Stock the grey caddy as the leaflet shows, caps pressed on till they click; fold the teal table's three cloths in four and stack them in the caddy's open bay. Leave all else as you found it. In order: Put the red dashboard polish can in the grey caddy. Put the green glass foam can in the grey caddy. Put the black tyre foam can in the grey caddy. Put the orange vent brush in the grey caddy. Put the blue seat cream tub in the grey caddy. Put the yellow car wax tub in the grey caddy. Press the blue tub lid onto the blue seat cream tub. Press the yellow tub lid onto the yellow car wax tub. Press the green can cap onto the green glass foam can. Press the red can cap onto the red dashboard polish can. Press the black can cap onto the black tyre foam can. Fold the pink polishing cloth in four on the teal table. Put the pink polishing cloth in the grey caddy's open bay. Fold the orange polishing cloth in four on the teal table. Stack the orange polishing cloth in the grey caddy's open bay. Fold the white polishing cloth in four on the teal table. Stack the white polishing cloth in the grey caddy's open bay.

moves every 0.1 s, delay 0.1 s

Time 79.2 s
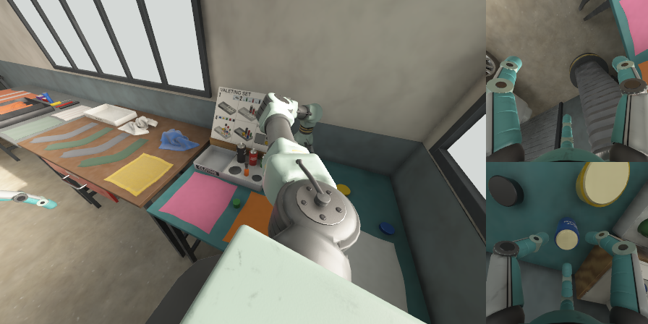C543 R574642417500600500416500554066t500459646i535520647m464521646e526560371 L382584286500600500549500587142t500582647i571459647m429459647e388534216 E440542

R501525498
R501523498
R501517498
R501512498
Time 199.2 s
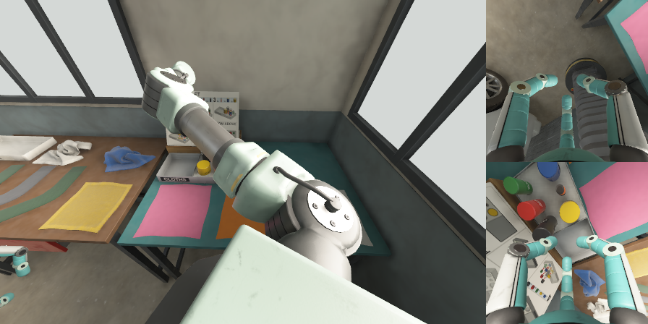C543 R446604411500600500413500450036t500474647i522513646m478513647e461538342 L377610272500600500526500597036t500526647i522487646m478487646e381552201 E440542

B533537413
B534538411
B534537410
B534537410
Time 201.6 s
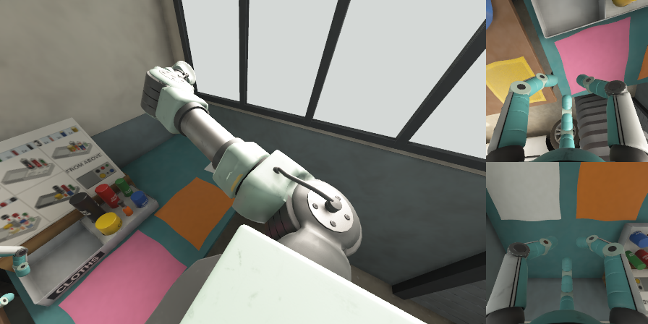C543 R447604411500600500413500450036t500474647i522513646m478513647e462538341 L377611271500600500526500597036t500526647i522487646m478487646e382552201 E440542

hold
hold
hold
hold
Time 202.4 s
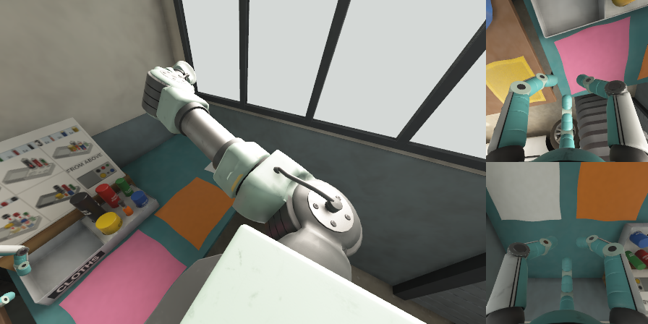C543 R448604411500600500413500451036t500474647i522513646m478513647e462538342 L377610273500600500527500596036t500526647i522487646m478487646e381552202 E440542

E589512
E620516
E640519
E647520
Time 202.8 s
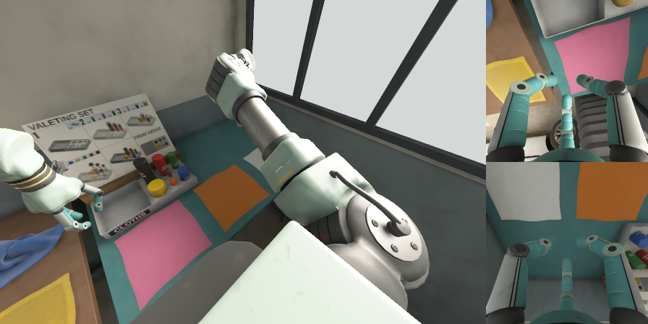C546 R514604419500600500401500484036t500474647i522513646m478513647e503537349 L399610313500600500559500581036t500526647i522487646m478487646e379551246 E461545

E639519
E618516
E586511
hold
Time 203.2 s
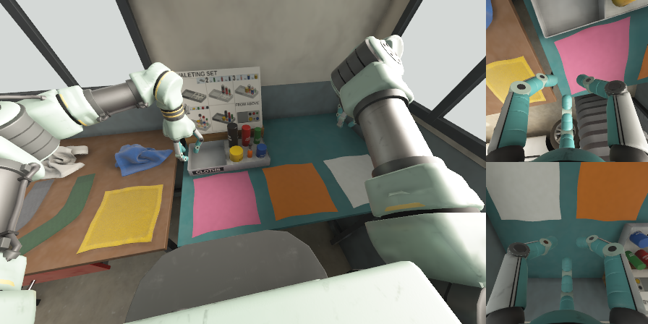C550 R611602384500600500408500539036t500474647i522513646m478513647e565536331 L458608356500600500593500538036t500526647i522487646m478487646e405549309 E493549

hold
hold
hold
hold
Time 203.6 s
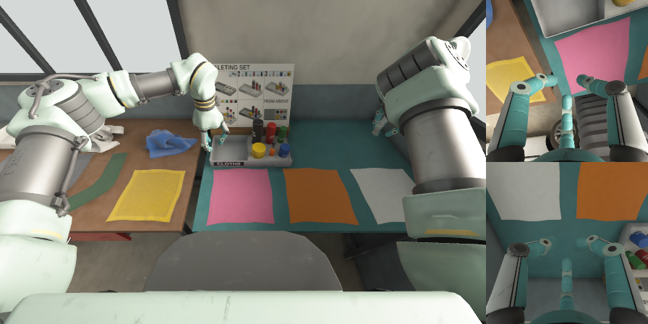C551 R629602370500600500413500550036t500474647i522513646m478513647e577535322 L473608360500600500597500526036t500526647i522487646m478487646e415549321 E500550

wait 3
R500499497
R502501495498500498500
R505503492497499497500
R509505489495499495500
R513506485493498493500
R517507481491498491500
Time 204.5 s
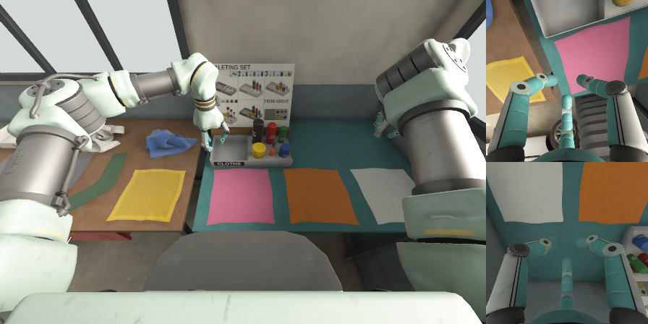C551 R630603369502600498413503549036t500474647i522513646m478513647e577536323 L474608360500600500597500526036t500526647i522487646m478487646e415549321 E500550

R520508478489497490500e501522503
R522508476488496488500e500524505
R525508473486496487500e500528504
R527505471484495485500e501529505
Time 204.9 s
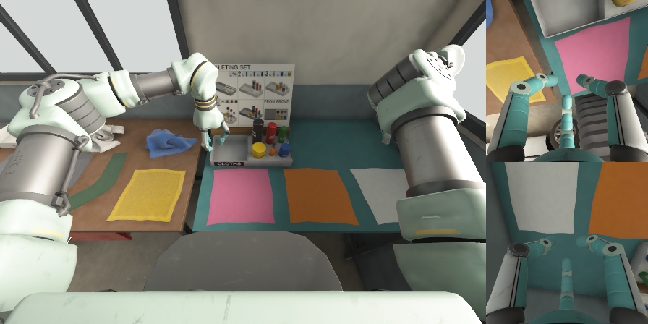C551 R637606362513598486413518545036t500474647i522513646m478513647e576541324 L474608360500600500597500526036t500526647i522487646m478487646e415549321 E500550

R529503468481495484500e500530502
R530500466479493483500e499534503
R531497466477493481500e499536502
R531492466475492480500e500539502
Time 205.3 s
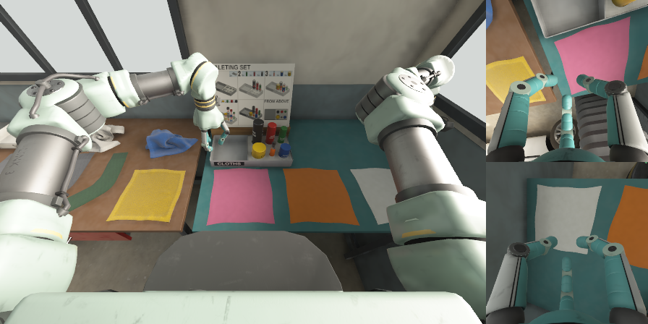C551 R647607353531590469415541534036t500474647i522513646m478513647e575550325 L474608360500600500597500526036t500526647i522487646m478487646e415549321 E500550

R529487468473492479500e499540500
R526482471471491479500e498542498
R523477475469490478500e497544497
R518472480467490477500e497546495
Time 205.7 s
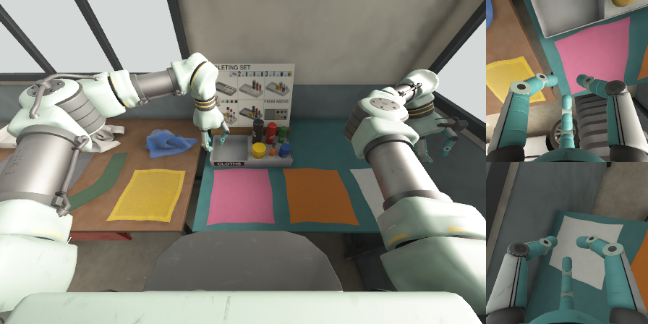C551 R658604342553568450425566511036t500474647i522513646m478513647e573562325 L474608360500600500597500526036t500526647i522487646m478487646e415549321 E500550

R513468486465489476500e496548493
R505466493464489476500e495549491
R497465502463489475500e494549488
R489465510462489475500e495550485
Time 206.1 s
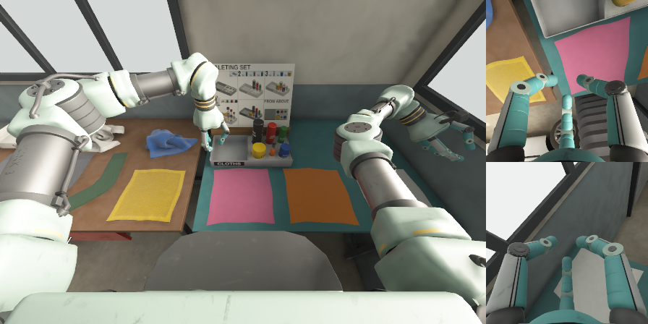C551 R664594337573530438446580475036t500474647i522513646m478513647e571577324 L474608360500600500597500526036t500526647i522487646m478487646e415549321 E500550

R483466516463489475500e497550483
R481469519465490477500e502546482
R484471518469492480500e510539482
R491473516473495484500e520529482
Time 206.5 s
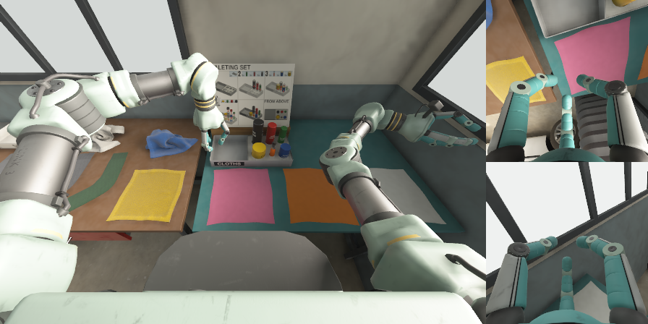C551 R661582342582484445473573438036t500474647i522513646m478513647e568593319 L474608360500600500597500526036t500526647i522487646m478487646e415549321 E500550

R498474513477496487500e526523482
R501477513479497489500e530518482
R501480514479497490500e531516482
R498484516478497490500e531515481
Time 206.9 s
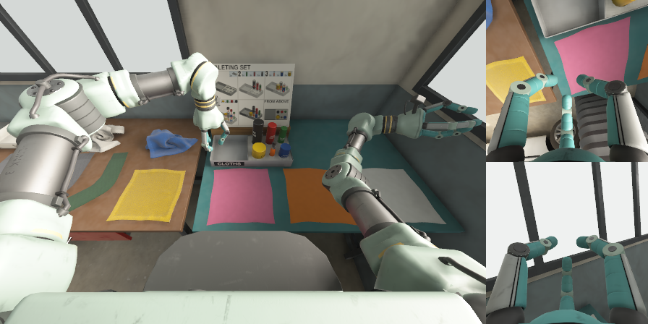C551 R659573348580457458487556418036t500474647i522513646m478513647e574603312 L474608360500600500597500526036t500526647i522487646m478487646e415549321 E500550

R494487519476497489500e531514479
R488484523474496484500e533513477
R478475529471494475500e536511475
R462466536469490464500e539509472
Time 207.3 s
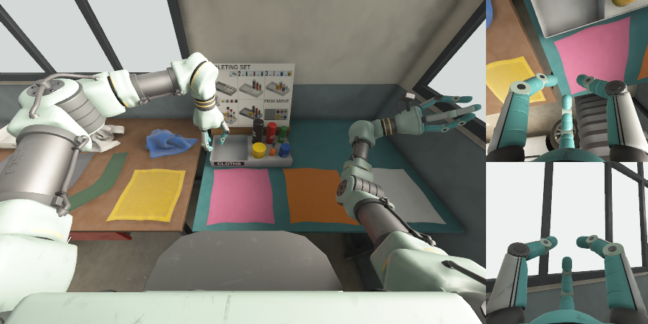C551 R657568355574438474496534406036t500474647i522513646m478513647e584608305 L474608360500600500597500526036t500526647i522487646m478487646e415549321 E500550

R442464544466486453500
R419474552463482445500
R398491558459481440500
R380509562458482437500
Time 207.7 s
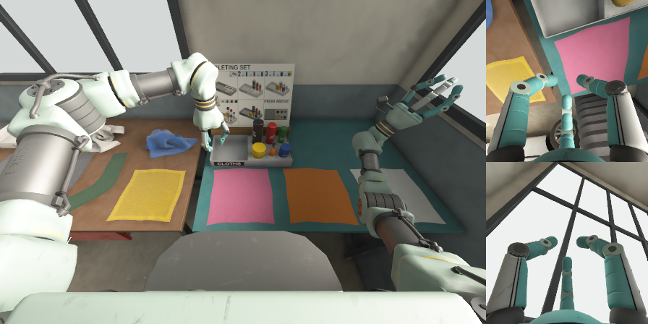C551 R641557369539408510515495401036t500474647i522513646m477513647e597612295 L474608360500600500597500526036t500526647i522487646m478487646e415549321 E500550

R369526561458486434500
R369543555461492433500e529476495
R382557546466498432500e523474500
R403569535473504432500e520473504
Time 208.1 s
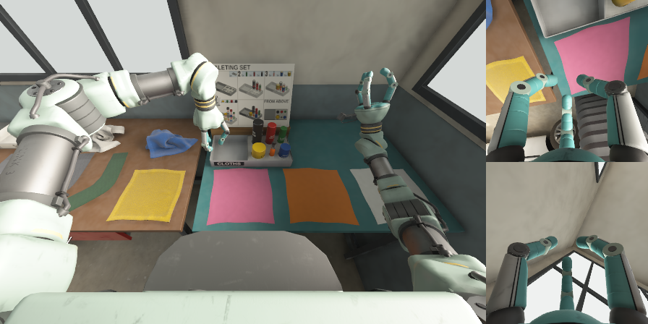C551 R599563391469421553508442419036t500474647i522513646m477513647e609608289 L473608360500600500597500526036t500526647i522487646m478487646e415549321 E500550

R423571524480505434500e518470506
R433563511488501441500e514470510
R429545496493491452500e506470516
R418527481494480464500e498472523
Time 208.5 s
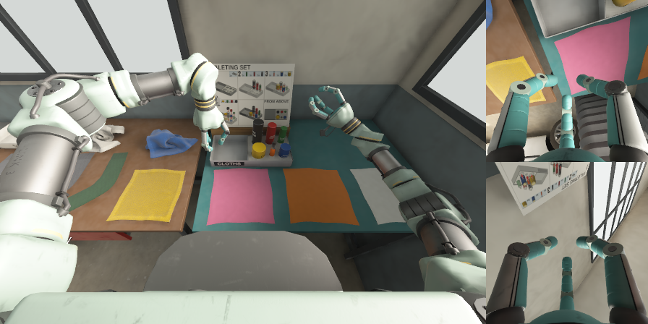C551 R570588401432476569458435436036t500474647i522513646m477513647e616600289 L473608360500600500597500526036t500526647i522487646m478487646e415549321 E500550

R408515467492471473500e490473528
R407510456488466477500e485472531
R413511449485465478500e482471532
R426513445482468476500e480470533
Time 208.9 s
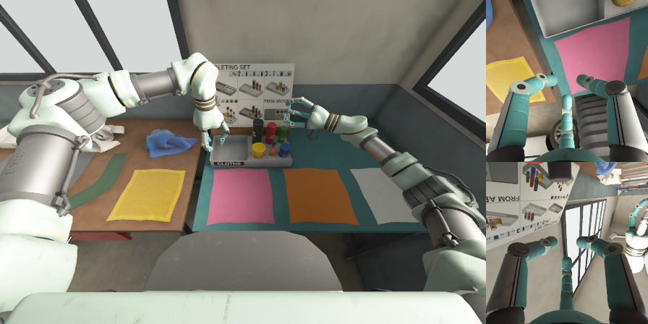C551 R542597392413508549455446429036t500474647i522513646m477513647e615591296 L473608360500600500597500526036t500526647i522487646m478487646e415549321 E500550

R441518445481472473500e480470530
R456520448481477470500e480469528
R471523454483482468500e480469526
R483523460484486466500e479470524
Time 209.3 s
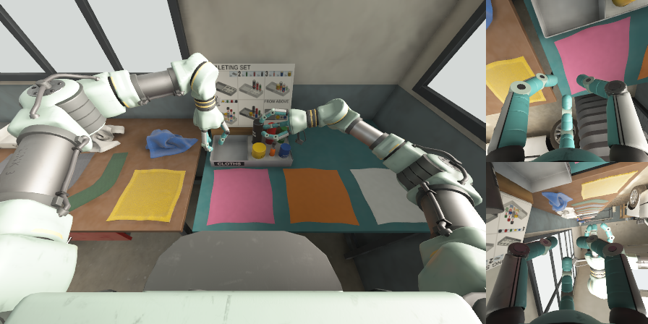C551 R520604374409540514464443426036t500474647i522513647m477513647e610582305 L474608360500600500597500526036t500526647i522487646m478487646e415549321 E500550

R495522466487491466500e482468521
R503518472489495466500e482469519
R510516477491499467500e484470516
R514512483493501468500e483471515
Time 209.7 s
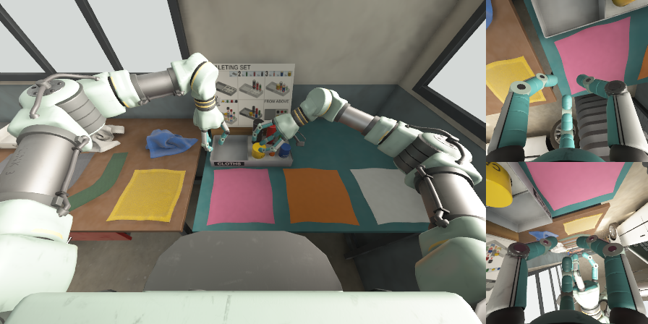C551 R518612362430571494452447430036t500474647i522513647m477513647e605572311 L474608360500600500597500526036t500526647i522487646m478487646e415549321 E500550

R518509487496504469500e484474513
R520505491498505471500e485476511
R521502494500506473500e485477510
R521500497501507475500e487479508
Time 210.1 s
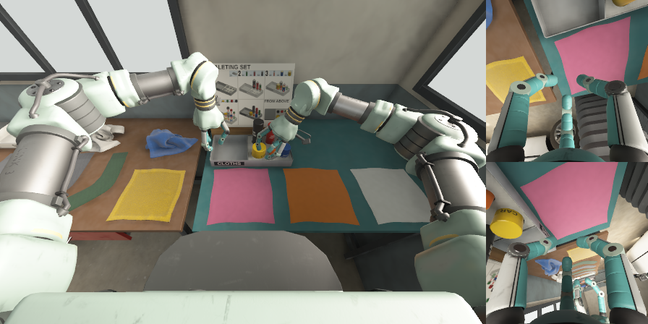C551 R524617357458590491434463435036t500474647i522513647m477513647e601563315 L474608360500600500597500526036t500526647i522487646m478487646e415549321 E500550

R520498498502508478500
R519497499502508481500
R518495500503507483500
R515494501503506486500
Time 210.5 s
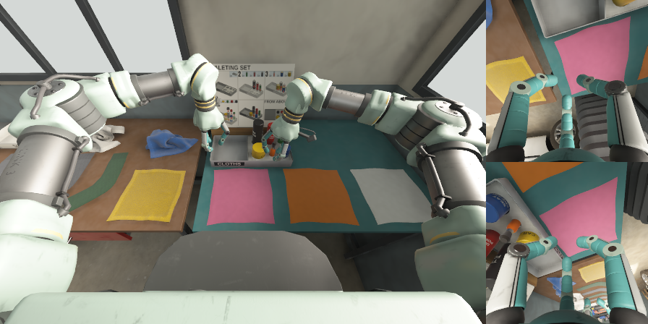C551 R530618357479598494422480440036t500474647i522513647m477513647e598557317 L474608360500600500597500526036t500526647i522487646m478487646e415550321 E500550

R512495501503505488500
R510496500502505491500
R507496500502504493500
R505497499
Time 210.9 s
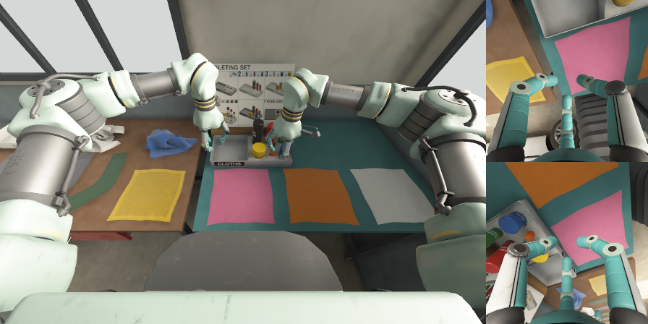C551 R536616358496600499416496446036t500474647i522513647m477513647e596551318 L474608360500600500597500526036t500526647i522487646m478487646e415549321 E500550

hold
R501498499
hold
hold
hold
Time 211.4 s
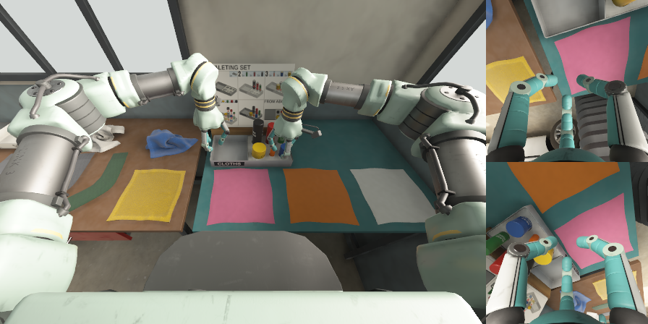C551 R538616358499600500415499448036t500474647i522513647m477513647e596550318 L474608360500600500597500526036t500526647i522487646m478487646e415549321 E500550

hold
R501499498
hold
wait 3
R497506501 L499507500500498500500
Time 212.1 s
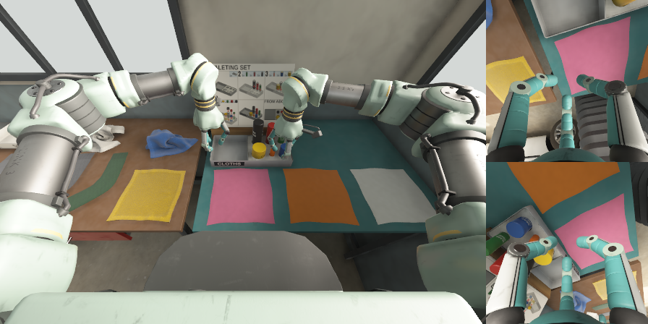C551 R538616358499600500415499448036t500474647i522513647m477513647e596550318 L474608360500600500597500526036t500526647i522487646m478487646e415549321 E500550

R493514503 L499517501500496500500
R488525506 L498531503500493500500
R484532509 L498540505500491500500
R482537510 L497546506500489500500
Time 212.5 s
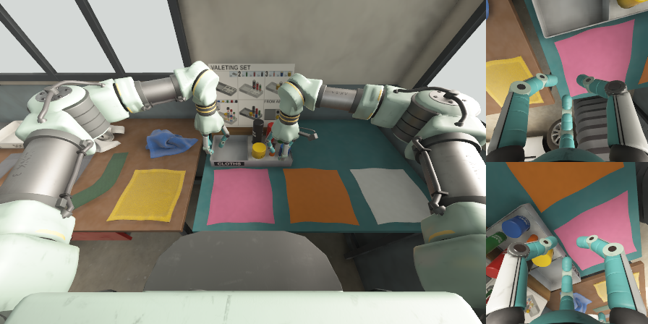C551 R536619359499600500415499448036t500474647i522513647m477513647e594553319 L473613361500600500596500529036t500526647i522487646m478487646e415552321 E500550

R482539510 L497548506500488500500
R483539510 L497548506500488500500
R483539510 L497548506501488500500
R486540509 L498548506501489500500
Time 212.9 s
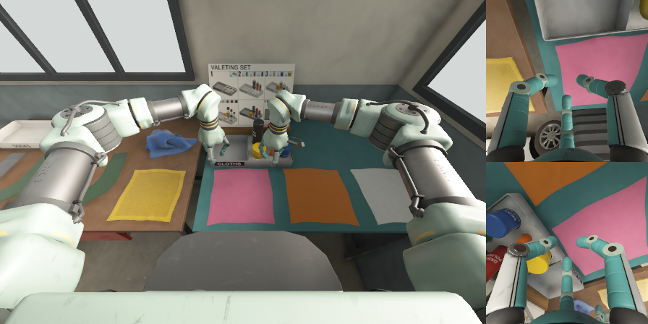C551 R530634363500600499415499448036t500474647i522513647m477513647e587561321 L473630364500600499590501543036t500526647i522487646m478487646e416562321 E500550

R488541509 L498548505501490500500
R492542509 L499548505
R495542508 L499547505
R497539507 L499543505
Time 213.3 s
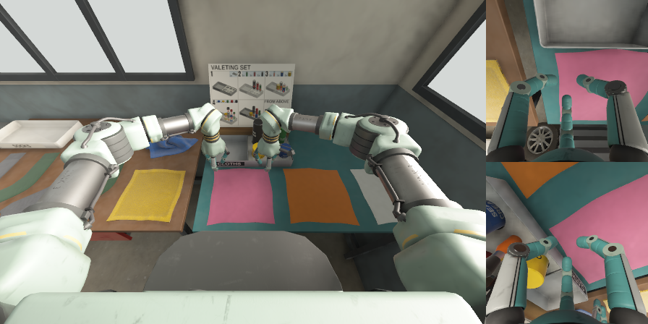C551 R527646366500600499415499448036t500474647i522513647m477513647e580570323 L472644366500600500586500551036t500526647i522487646m478487646e419573321 E500550

R498534506 L500537504
R499526504 L500528502
R499518503 L500520501
R499510501 L500511500
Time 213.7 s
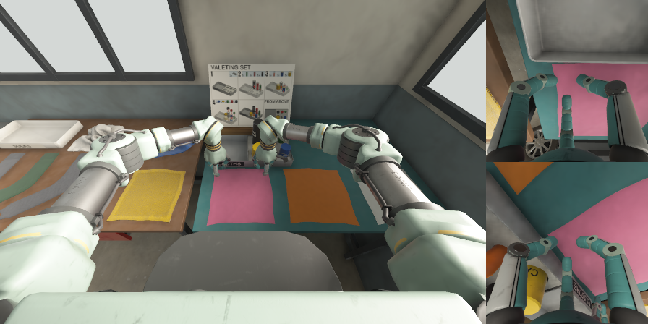C551 R526659369499600499415499448036t500474647i522513647m477513647e576577322 L472658367500600500585500552036t500526647i522487646m478487646e422581320 E500550

L500505499
R500500499
hold
hold
hold
